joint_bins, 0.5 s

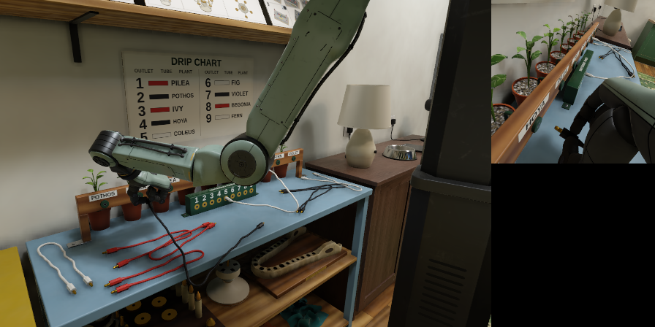R joints -21 21 74 -42 -101 126, 637 44 881, 35 -9 -93, -25 -97 0, 1, tips 25 40 129, 25 67 131, 8 54 76, -14 52 67. Torso joints 744. Base. Camera -109 573 1263, 56 -78 -28, -81 -59 1

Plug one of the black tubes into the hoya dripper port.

136 141 114 138 127 97 0 128 128 128 128 128 128 128 128 128 128 128 128 128 128 128 128
